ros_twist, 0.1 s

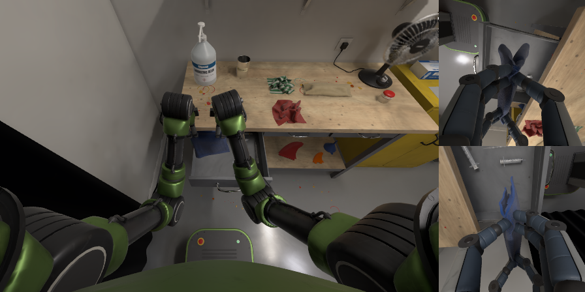R 522 -1 1079, 0 8 -100, -100 -1 0, 1, tips 0 -9 144, 12 10 145, -12 8 146. L 522 110 1078, 1 -8 -100, 99 11 0, 0, tips 0 8 144, 12 -8 145, -12 -8 147. Base. Head 0 58. Camera 100 1 1645, 53 0 -85, 0 -100 0

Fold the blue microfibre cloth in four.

right_twist: {linear: {x: 0.006, y: -0.001, z: -0.003}, angular: {x: 0.00, y: 0.00, z: 0.00}}
right_gripper: {position: 0.000}
right_thumb: {thumb_x: 0.000, thumb_y: 0.000, thumb_z: 0.000}
right_index: {index_x: 0.000, index_y: 0.000, index_z: 0.000}
right_middle: {middle_x: 0.000, middle_y: 0.000, middle_z: 0.000}
left_twist: {linear: {x: 0.007, y: -0.001, z: -0.003}, angular: {x: 0.00, y: 0.00, z: 0.00}}
left_gripper: {position: 0.000}
left_thumb: {thumb_x: 0.000, thumb_y: 0.000, thumb_z: 0.000}
left_index: {index_x: 0.000, index_y: 0.000, index_z: 0.000}
left_middle: {middle_x: 0.000, middle_y: 0.000, middle_z: 0.000}
cmd_vel: {linear: {x: 0.000, y: 0.000}, angular: {z: 0.00}}
head: {pan: 0.00, tilt: 0.00}
